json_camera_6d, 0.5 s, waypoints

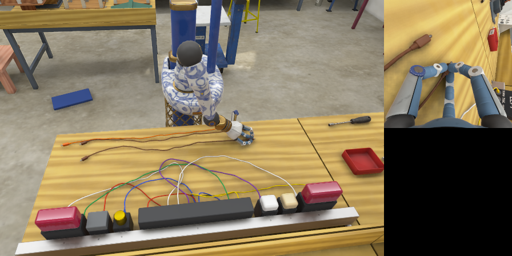R 289 49 1287, 80 37 47, 37 31 -88, 6, tips 0 -10 143, 7 4 143, -10 11 145. Base. Camera 962, 2 -70 -72
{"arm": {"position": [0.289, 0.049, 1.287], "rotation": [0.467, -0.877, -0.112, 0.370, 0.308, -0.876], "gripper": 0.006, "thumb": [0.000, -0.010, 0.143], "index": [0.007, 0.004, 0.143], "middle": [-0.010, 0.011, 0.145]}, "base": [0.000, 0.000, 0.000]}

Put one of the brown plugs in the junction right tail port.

{"arm": {"position": [0.289, 0.033, 1.266], "rotation": [0.482, -0.869, -0.109, 0.363, 0.312, -0.878], "gripper": 0.000, "thumb": [0.000, -0.009, 0.143], "index": [0.006, 0.004, 0.143], "middle": [-0.007, 0.004, 0.143]}, "base": [0.000, 0.000, 0.000]}
